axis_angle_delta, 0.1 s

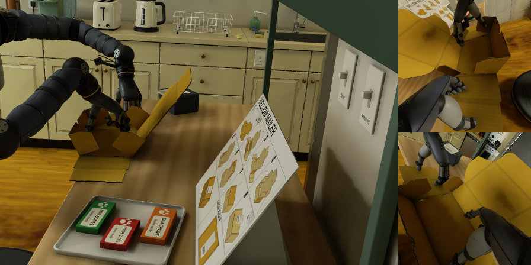R 478 -50 917, -9 0 -100, 85 52 -7, 96, tips 16 -12 123, 24 106 124, 7 110 127, -10 40 66, -22 39 60. L 484 197 882, -20 1 -98, -53 84 11, 68, tips 15 -5 124, 21 -88 125, 5 -88 124, -12 -90 121, -28 -91 109. Base. Camera 751 -1356 1425, 1 94 -35, 100 1 5

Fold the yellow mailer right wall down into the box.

right position: -0.2 -1.2 4.9; rotation: 0.79 0.45 -0.42 14.3; gripper: 9.6; index: 0.1 0.0 0.0; middle: -0.1 -0.4 -0.1; ring: 0.0 -0.1 -0.1; little: 0.0 0.0 0.0
left position: -0.3 0.4 -1.3; rotation: 0.56 0.82 0.12 1.9; gripper: 6.4; thumb: 0.0 -0.1 0.0; index: 0.0 0.1 0.0; middle: -0.1 0.0 0.2; ring: -0.1 0.2 0.1; little: 0.0 0.1 0.1
base: 0.0 0.0 0.0
